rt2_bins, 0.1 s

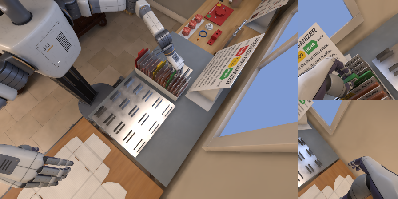R 450 -401 465, 0 0 -100, 100 0 0, 96, tips 15 -12 123, 21 106 124, 4 106 125, -13 107 122, -28 104 102. L 689 189 177, 6 -4 -100, -95 31 -7, 5, tips 15 -38 123, 23 -58 125, 5 -58 124, -10 -43 56, -22 -42 51. Base. Camera 707 -277 906, -12 33 -94, 93 37 1

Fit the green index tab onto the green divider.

0 128 128 128 128 128 128 0 128 128 128 128 128 128 128 128 128 128 128 128 128 128 128 128 127 127 128 128 128 255 125 142 141 130 120 133 129 121 134 128 128 128 128 128 128 128 128 128
